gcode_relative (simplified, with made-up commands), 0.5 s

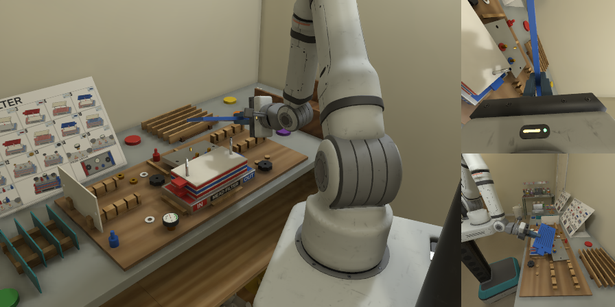R 416 -429 196, 82 -42 -38, 20 -41 89, 9. Base. Camera 55 580 703, 31 -81 -50, -93 -36 1

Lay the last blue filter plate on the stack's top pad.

G91 G1 X-5.2 Y74.5 Z-12.7 A-14.5 B-7.2 C11.9 S0.0
